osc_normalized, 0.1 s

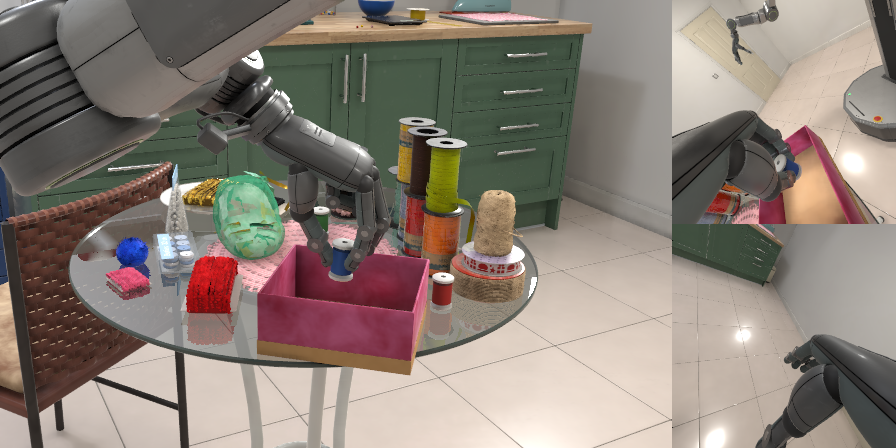R 687 -494 253, 0 0 -100, 100 0 0, 114, tips 18 -13 147, 25 124 148, 5 125 149, -15 125 145, -33 123 122. L 459 543 115, 16 -8 -98, -17 98 -10, 9, tips 18 -42 147, 29 -68 149, 8 -69 149, -12 -51 67, -26 -49 60. Camera -328 319 452, 90 27 -35, 29 -96 3

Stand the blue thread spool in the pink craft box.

[0.000, 0.000, 0.000, 0.000, 0.000, 0.000, -1.00, 0.000, 0.000, 0.000, 0.000, 0.000, 0.000, 0.000, 0.000, 0.000, 0.000, 0.000, 0.000, 0.000, 0.000, 0.000, -0.001, 0.002, -0.047, 0.000, 0.000, 0.000, 1.00, 0.000, 0.000, 0.000, 0.000, 0.000, 0.000, 0.000, 0.000, 0.000, 0.000, 0.000, 0.000, 0.000, 0.000, 0.000]
